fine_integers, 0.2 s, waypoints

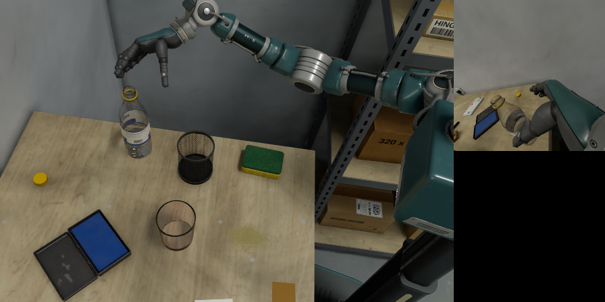R 747 -24 1299, -11 86 -50, 99 14 2, 96, tips 15 -12 123, 21 106 124, 4 106 125, -13 107 122, -28 104 102. Camera 349 609 2059, 14 -55 -82, -93 -35 7
74692,-2365,129906,-14489,-16885,-8604,9600,1494,-1203,12307,2111,10567,12423,396,10635,12532,-1254,10671,12162,-2815,10437,10222

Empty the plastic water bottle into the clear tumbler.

75308,-3479,126554,-14693,-16387,-8758,9600,1492,-1200,12307,2112,10562,12425,393,10631,12533,-1256,10666,12164,-2816,10434,10224
